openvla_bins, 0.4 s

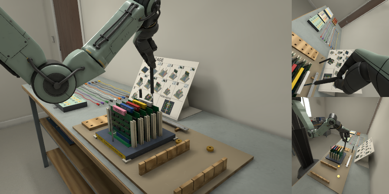R 20 -131 844, 36 79 49, -37 -36 85, 0, tips 19 42 148, 22 69 150, 8 54 76, -13 51 68. Base. Camera 447, -4 -95 -32

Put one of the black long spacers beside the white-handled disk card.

128 136 131 128 128 128 0 128 128 128 128 128 128 128 128 128 128 128 128 128 128 128
